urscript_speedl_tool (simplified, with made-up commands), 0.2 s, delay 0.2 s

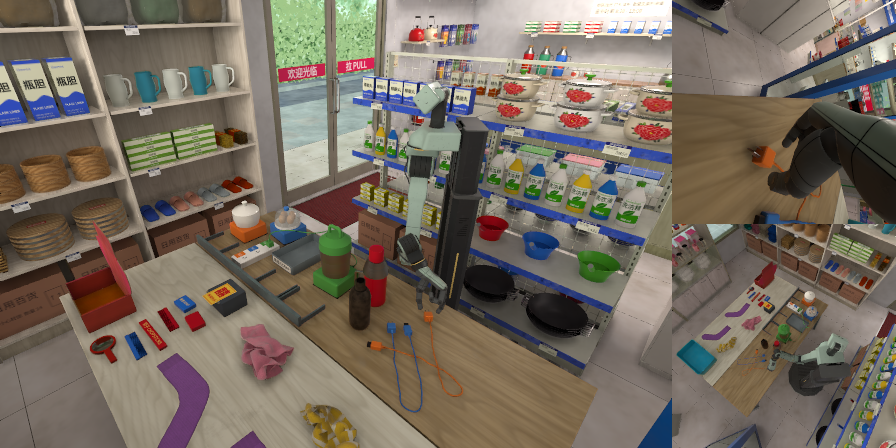R 348 981 1065, -18 90 -41, 97 8 -24, 30, tips 19 22 148, 20 91 150, 8 52 89, -13 48 80. Base. Camera 1043, -1 49 87, 100 1 0

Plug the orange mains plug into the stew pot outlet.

speedl(in_tool([0.034, 0.014, 0.106, 0.00, 0.00, 0.00]), a=5)
rq_move(188)
set_thumb([0.000, 0.000, 0.000])
set_index([0.000, 0.000, 0.000])
set_middle([0.000, 0.000, 0.000])
set_ring([0.000, 0.000, 0.000])
set_base([0.000, 0.000, 0.00])
